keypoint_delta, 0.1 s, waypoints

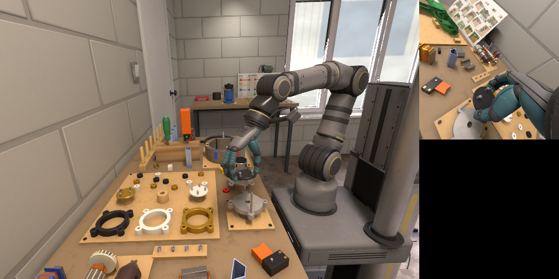R 77 241 443, 10 99 -13, -93 5 -35, 49, tips 13 9 104, 20 70 105, 5 71 105. Base. Camera 383, -1 33 94, 100 3 0

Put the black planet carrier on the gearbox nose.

R525538516469507517491501539t501521497i499488499m500490498 B500500500
